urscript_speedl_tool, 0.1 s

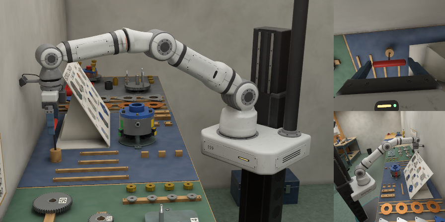R -361 482 1411, -1 100 4, -10 -4 99, 104. Base. Camera 611, 0 29 96, 100 -1 0

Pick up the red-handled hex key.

speedl(in_tool([-0.002, 0.003, -0.001, 0.00, 0.00, 0.00]), a=5)
rq_move(107)
set_base([0.000, 0.000, 0.00])
